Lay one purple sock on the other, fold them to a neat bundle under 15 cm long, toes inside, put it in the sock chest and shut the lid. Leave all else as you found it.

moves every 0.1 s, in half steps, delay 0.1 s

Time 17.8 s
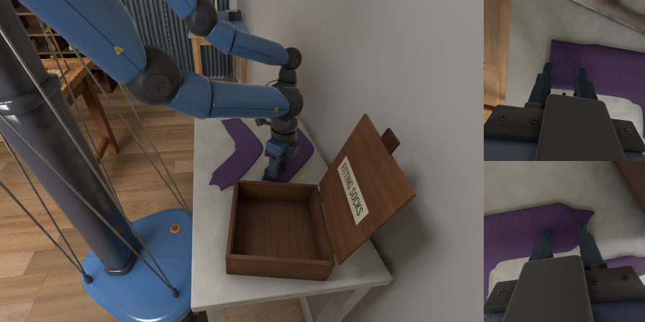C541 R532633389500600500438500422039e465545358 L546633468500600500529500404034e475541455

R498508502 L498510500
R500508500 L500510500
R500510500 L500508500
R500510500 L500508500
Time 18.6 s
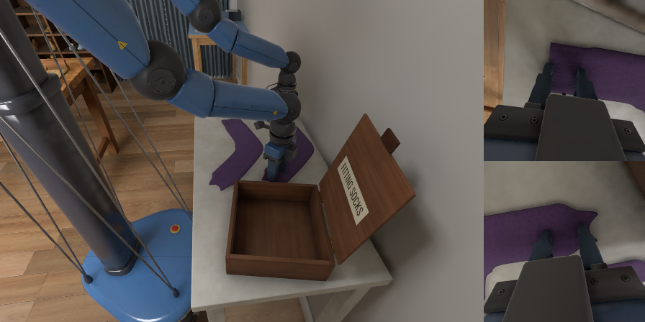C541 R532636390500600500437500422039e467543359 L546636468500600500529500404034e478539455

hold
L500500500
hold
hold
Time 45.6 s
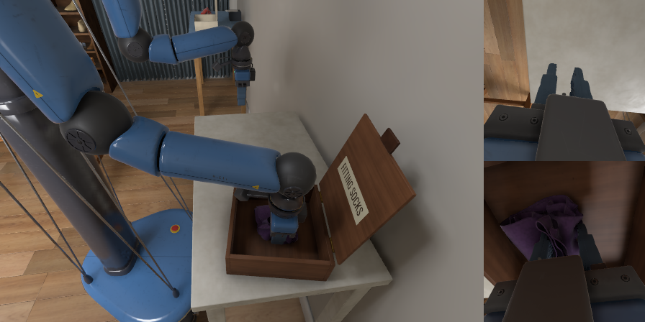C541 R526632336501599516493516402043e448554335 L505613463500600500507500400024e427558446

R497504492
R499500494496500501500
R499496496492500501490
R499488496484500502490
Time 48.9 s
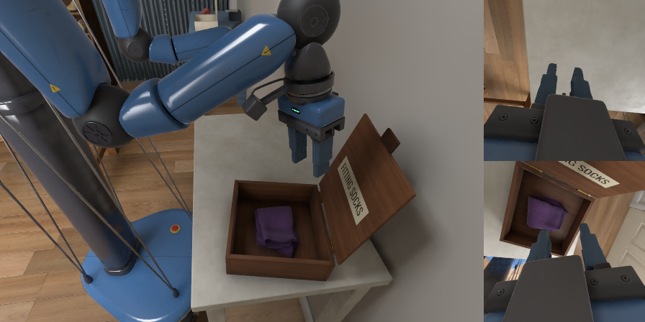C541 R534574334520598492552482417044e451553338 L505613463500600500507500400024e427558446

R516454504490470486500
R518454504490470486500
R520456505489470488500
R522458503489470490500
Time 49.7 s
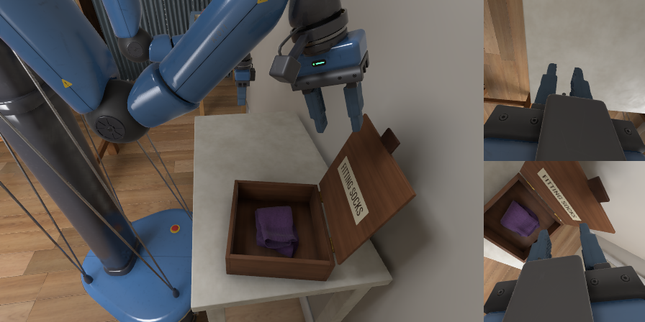C541 R544555336541591492579460454044e457551339 L505613463500600500507500400024e427558446

R542490500491472509500
R549498499492472513500
R553504497492470511500
R553506497493472509500
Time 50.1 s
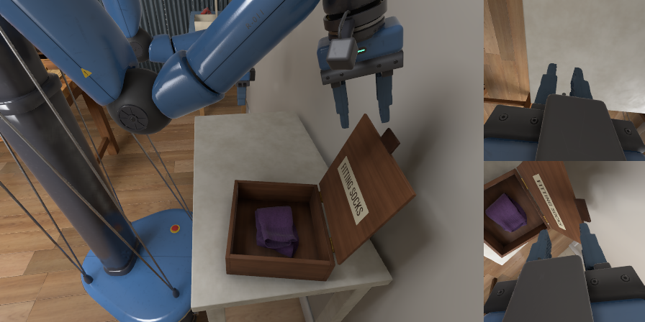C541 R553553336536593495590463475044e467546338 L505613463500600500507500400024e427558446

R541506498495478505500
R525502497498484500500
R510500497
hold
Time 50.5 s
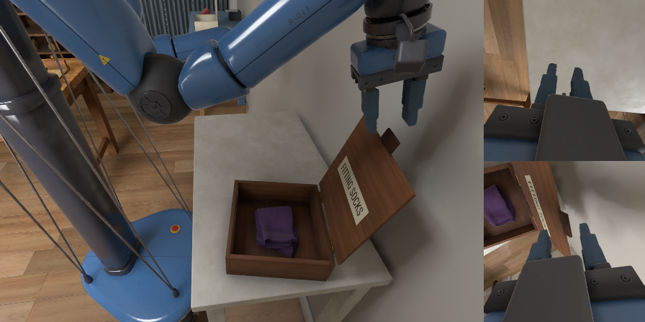C541 R562555336533594497594467493044e475541337 L505613463500600500507500400024e427558446

hold
hold
R504512501
R504528499500500500492
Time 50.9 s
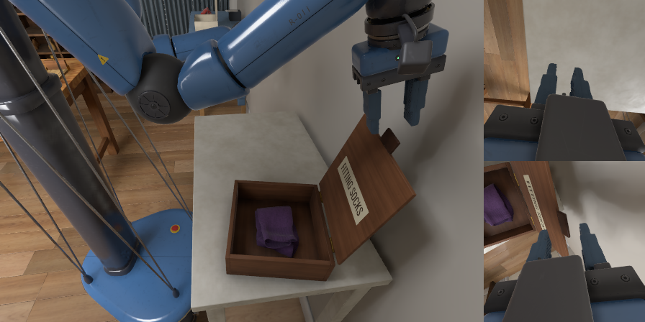C541 R562554335534594497594466493044e475541337 L505613463500600500507500400024e427558446

R500542498500500498500
R492548499499500496488
R464530501499500494500
R435510503499500492500
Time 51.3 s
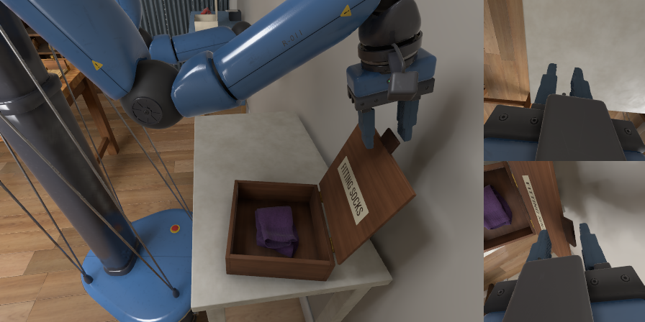C541 R563563335535594497593465494038e471544337 L505613463500600500507500400024e427558446

R416506507499500492500
R408506508499500490500
R406514505499500490500
R406524505499500490500
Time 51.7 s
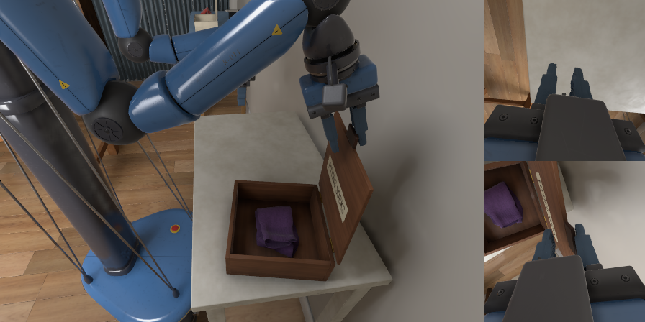C541 R546565336542591497591458494032e453553338 L505613463500600500507500400024e427558446

R410534506499500490500
R414542506499500490500
R419548505499500490500
R423556506499500490500
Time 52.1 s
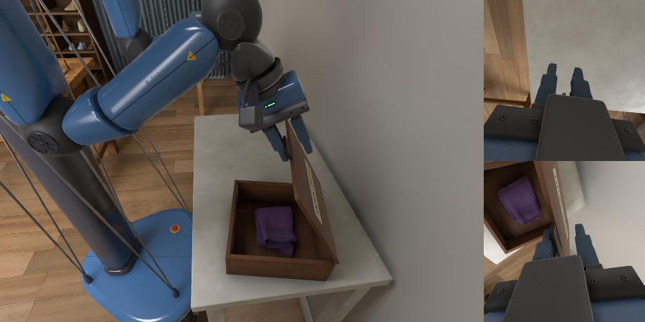C541 R526572338549587496587451494032e426558338 L505613463500600500507500400024e427558446

R429564504499500490500
R435570505499500490500
R443576504499500490500
R451580503499500490497
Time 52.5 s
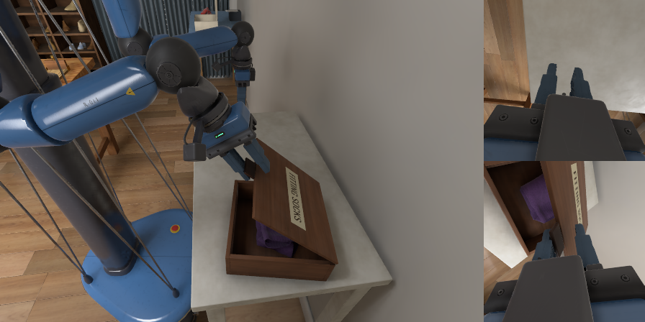C541 R510586339556583496583444494032e399555336 L505613463500600500507500400024e427558446

R461578503499500490500
R469574502499500492500
R478564501499500492500
R486552502
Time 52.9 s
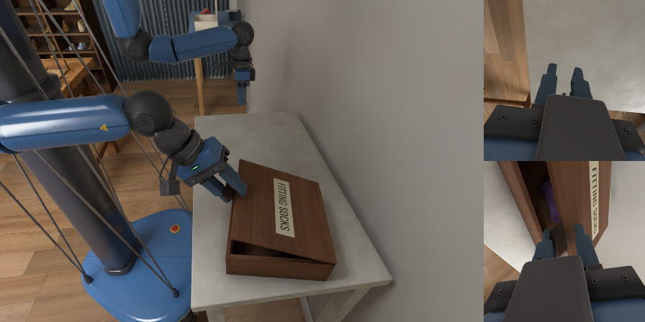C541 R501603339562579495578438494029e385550333 L505613463500600500507500400024e427558446

R492540501501498496500
R496532499501500496500
R496524499
R498518502500500498500
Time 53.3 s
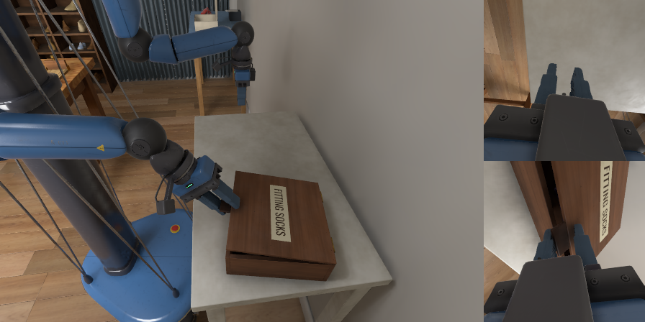C541 R498613339565576495576435495029e383549332 L505613463500600500507500400024e427558446

R500512500
R500508500
R500506500498500498500
R500508500498500498497
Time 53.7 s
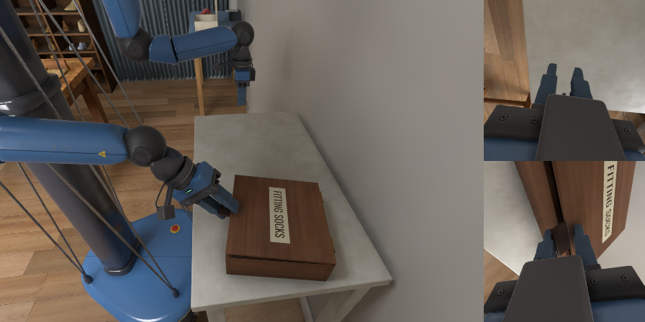C541 R498616340565575495575434494029e384549332 L505613463500600500507500400024e427558446

R500508500500500500509
R500506500
R500506500
R500508500
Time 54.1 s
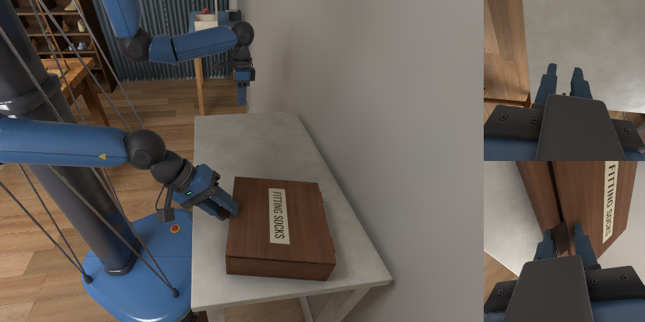C541 R498617340567574495574433495029e383549332 L505613463500600500507500400024e427558446

R500506500500500502500
hold
hold
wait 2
R492498501500500502510
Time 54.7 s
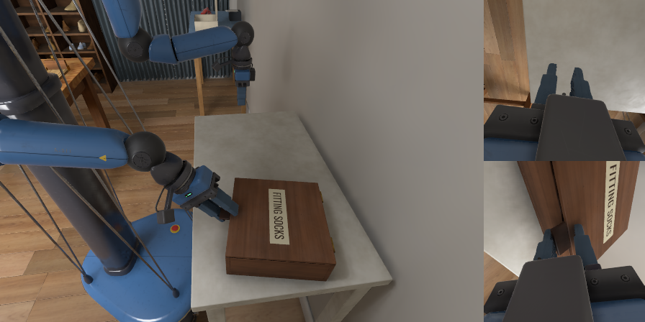C541 R498618340567574495574433495029e384549332 L505613463500600500507500400024e427558446

R480494501499500504511
R465482503501500506500
R459468502501500510514
R467446502500500514500
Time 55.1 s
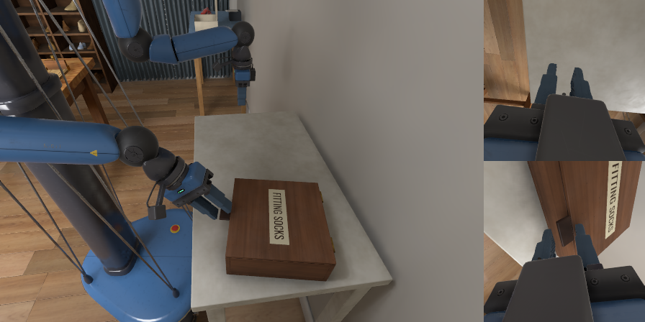C541 R492616340564577495577436494039e380547330 L505613463500600500507500400024e427558446

R480426501502500516500
R486420502502500516500
R488424502502500516503
R492440501500500512500
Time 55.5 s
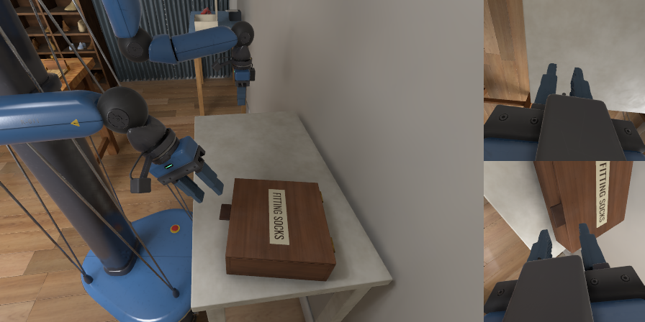C541 R487600340554584496584445494045e377545330 L505613463500600500507500400024e427558446

R494460499501500508500
R498482500
R500494500500500502500
hold
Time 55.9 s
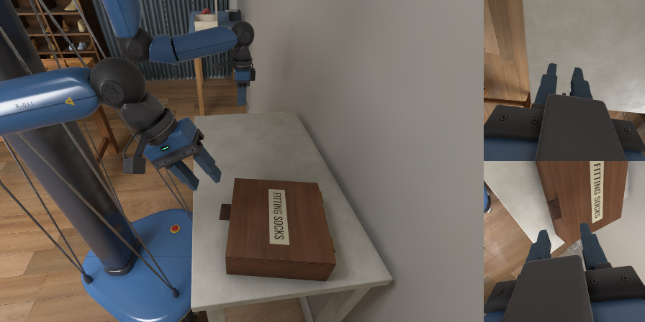C541 R486593340550587496586450494045e378546331 L505613463500600500507500400024e427558446

hold
hold
hold
hold
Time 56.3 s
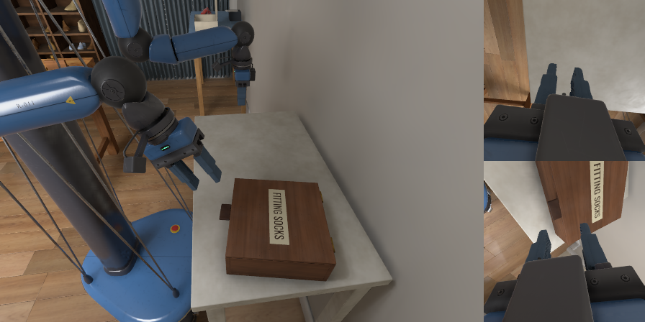C541 R487593340550587496587450494045e379546331 L505613463500600500507500400024e427558446

hold
hold
hold
hold
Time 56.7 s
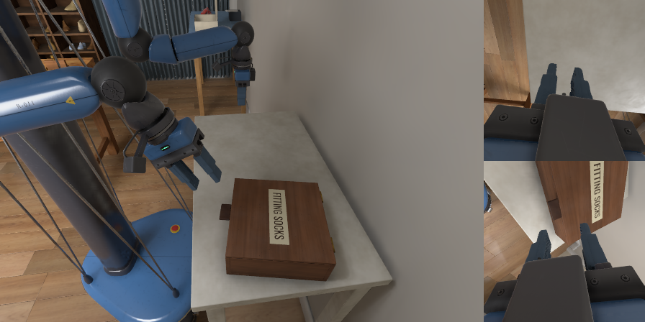C541 R486593340550587496587450494045e379546331 L505613463500600500507500400024e427558446

done
